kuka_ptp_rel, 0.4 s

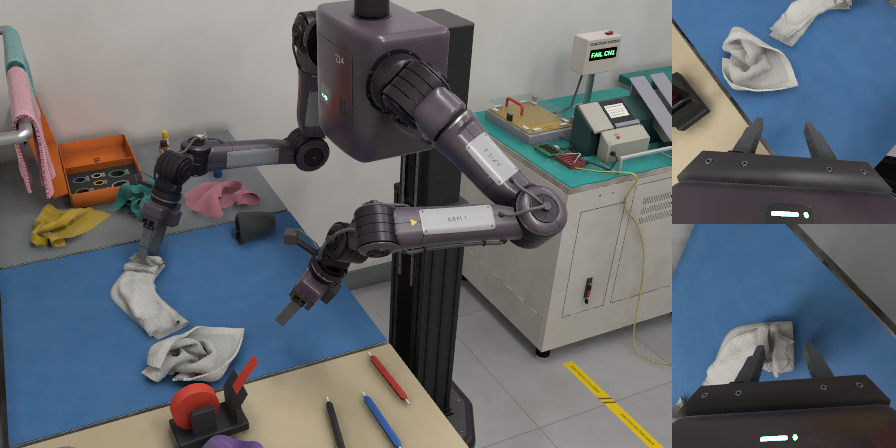R joints 1 6 2 99 -39 -71 80, 527 -194 818, 42 11 -90, -56 -75 -35, 55. L joints -40 45 24 132 -64 -20 47, 343 250 891, 40 -40 -82, -71 -71 0, 59. Torso joints 767. Base. Camera 734 1334 1744, -36 -79 -50, -91 41 -1

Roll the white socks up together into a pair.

R: PTP_REL {A1 1.47, A2 2.10, A3 -3.92, A4 -2.79, A5 3.41, A6 -0.68, A7 0.07}
R: GRIP(45.8)
